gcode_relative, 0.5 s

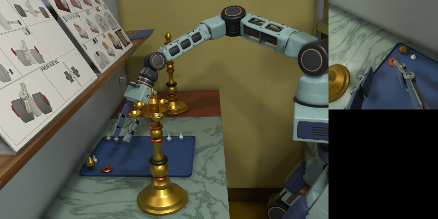R 655 224 136, 28 56 -78, 89 -45 0, 53. Base. Camera 110 1185 630, 34 -87 -36, -94 -34 -7

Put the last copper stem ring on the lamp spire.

G91 G1 X44.2 Y-0.5 Z-37.5 A4.4 B-1.7 C7.3 S52.8
